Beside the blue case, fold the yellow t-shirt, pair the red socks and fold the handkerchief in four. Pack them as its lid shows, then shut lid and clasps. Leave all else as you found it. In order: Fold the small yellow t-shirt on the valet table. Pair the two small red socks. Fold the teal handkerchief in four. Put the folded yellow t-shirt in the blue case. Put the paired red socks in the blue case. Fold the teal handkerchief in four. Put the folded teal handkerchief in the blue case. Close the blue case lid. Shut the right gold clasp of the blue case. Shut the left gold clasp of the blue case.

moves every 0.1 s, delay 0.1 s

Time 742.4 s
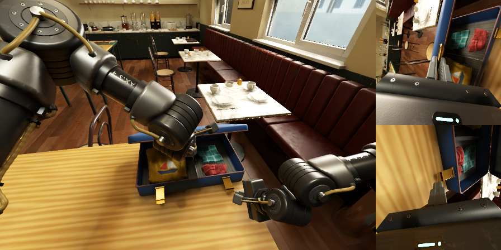C536 R546636336476576561488435575000e619555310 L505591365523556580510580441008e446510325 E504536

L502524484497500500500e521504499
L502523485497500500500e524501496
L502523486e522505498
L502523487497500500500e518510500
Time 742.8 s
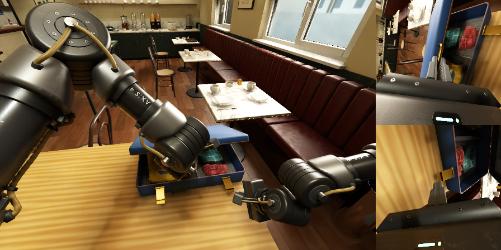C536 R546636336476576561488435575000e620555310 L506600359523558578510578439008e455513325 E504536

L501522488
L501521490498500500500
L501521491498500501500
L501520492498500501500
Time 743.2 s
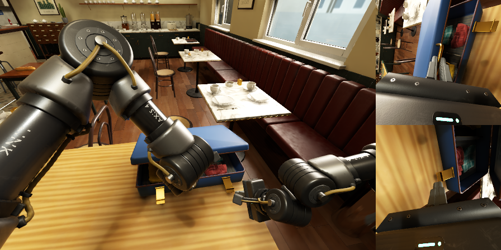C536 R546636336476576561488435575000e620555310 L507610355524560576511576436008e462518325 E504536

L501519493498500500500
L501518493498500500500
L500516494498500501500
L500515495498500501500
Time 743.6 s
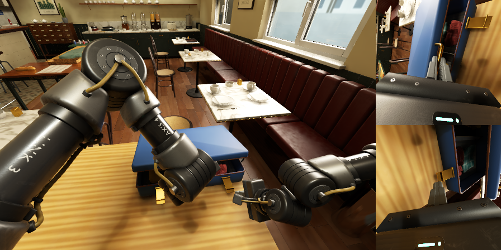C536 R546636336476576561488435575000e620555310 L508618352524562575511575435008e466524326 E504536

L500514495498500500500
L500512496
L500507497
hold
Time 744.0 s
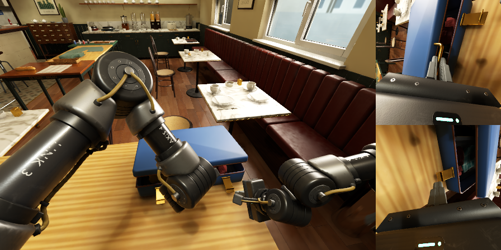C536 R546636336476576561488435575000e620555310 L508623350524563574511574434008e468529327 E504536

hold
L500500499499500501500
L499502499
L499504499
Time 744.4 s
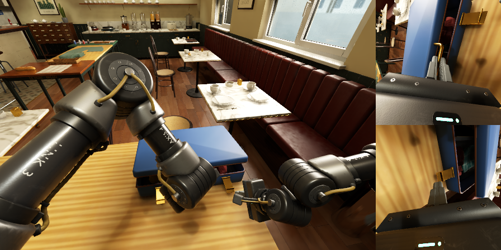C536 R546636336476576561488435575000e620555310 L508623350524563574511574433008e468530328 E504536

L499506499499500502500
L498506500
L498506500
L498506500
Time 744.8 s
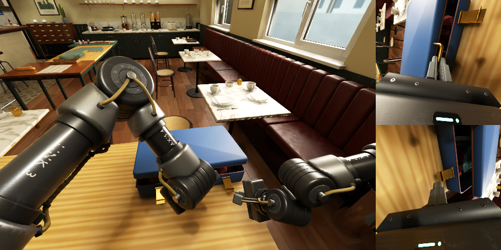C536 R546636336476576561488435575000e620555310 L508626350523564573511573433008e468532328 E504536

L498506500499500501500
L498506499
L498506499
L498507499
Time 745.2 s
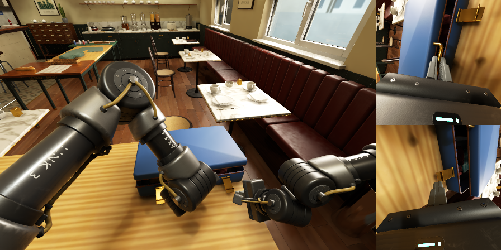C536 R546636336476576561488435575000e620555310 L508628350524564573511573432008e468534329 E504536

L498507499
L498506500499500501500
L498506500
L498506500
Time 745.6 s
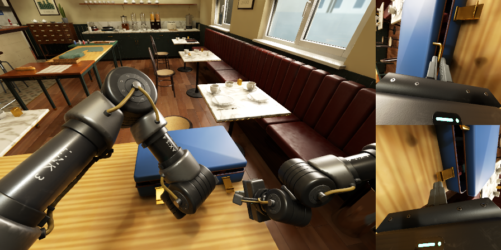C536 R546636336476576561488435575000e620555310 L508631349524564573511572432008e469536329 E504536

L498506500499500502500
L498506500
L498506500e501502500
L498507500499500501500e501502500
